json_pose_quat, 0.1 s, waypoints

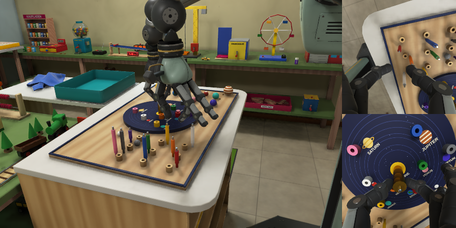R 579 22 93, -4 -4 -100, -67 -74 6, 18, tips 0 -18 144, 23 78 145, 0 18 146, -23 78 145. L 398 320 168, -4 1 -100, 96 -28 -4, 24, tips 0 22 145, 23 -100 131, 0 -20 147, -23 -100 131. Base. Camera 162 891 435, 36 -84 -40, -92 -38 -3
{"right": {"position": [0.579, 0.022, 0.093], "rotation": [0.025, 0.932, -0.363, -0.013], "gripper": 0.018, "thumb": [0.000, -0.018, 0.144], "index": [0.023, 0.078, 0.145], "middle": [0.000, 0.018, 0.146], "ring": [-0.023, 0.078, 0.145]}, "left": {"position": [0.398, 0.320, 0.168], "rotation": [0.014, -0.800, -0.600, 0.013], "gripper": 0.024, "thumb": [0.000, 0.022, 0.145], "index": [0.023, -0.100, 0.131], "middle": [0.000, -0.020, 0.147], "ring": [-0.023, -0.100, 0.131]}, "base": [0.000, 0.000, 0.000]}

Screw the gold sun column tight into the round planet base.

{"right": {"position": [0.578, 0.024, 0.093], "rotation": [0.026, 0.932, -0.361, -0.010]}, "left": {"position": [0.398, 0.321, 0.131], "rotation": [-0.005, -0.800, -0.600, 0.008], "gripper": 0.016, "thumb": [0.000, 0.018, 0.144], "index": [0.023, -0.103, 0.129], "middle": [0.000, -0.015, 0.146], "ring": [-0.023, -0.103, 0.128]}, "base": [-0.001, 0.000, 0.000]}
